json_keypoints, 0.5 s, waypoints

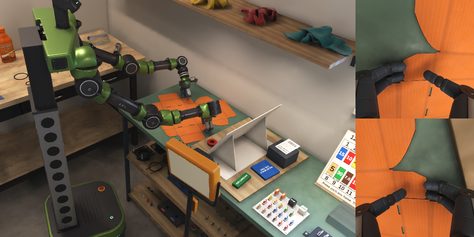R 735 -197 11, 8 16 -98, -5 -98 -17, 32, tips 0 -24 130, 12 24 131, -12 27 134. L 759 112 12, 6 -17 -98, -8 -98 17, 33, tips 0 25 129, 12 -24 131, -12 -27 134. Base. Camera -149 -1681 1315, 35 73 -59, 92 -40 5
{"right": {"points": [725.8, -216.1, 129.0, 736.3, -170.8, 15.4, 733.4, -222.5, 6.6], "thumb": [0.0, -24.0, 129.6], "index": [11.5, 24.1, 131.1], "middle": [-11.5, 27.1, 134.5]}, "left": {"points": [751.5, 132.6, 129.7, 756.4, 86.0, 16.0, 760.6, 137.9, 7.2], "thumb": [0.0, 24.6, 129.2], "index": [11.5, -23.7, 130.9], "middle": [-11.5, -26.8, 134.2]}, "base": [0.0, 0.0, 0.000]}

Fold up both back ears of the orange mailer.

{"right": {"points": [724.8, -201.3, 171.8, 736.6, -146.0, 63.2, 734.3, -192.9, 50.0], "thumb": [0.0, -24.2, 129.6], "index": [11.5, 23.2, 131.0], "middle": [-11.5, 20.1, 130.3]}, "left": {"points": [748.8, 118.3, 172.3, 752.6, 61.9, 63.6, 756.9, 109.4, 50.3], "thumb": [0.0, 24.6, 129.3], "index": [11.5, -23.3, 130.8], "middle": [-11.5, -20.3, 129.8]}, "base": [0.0, -0.1, 0.000]}
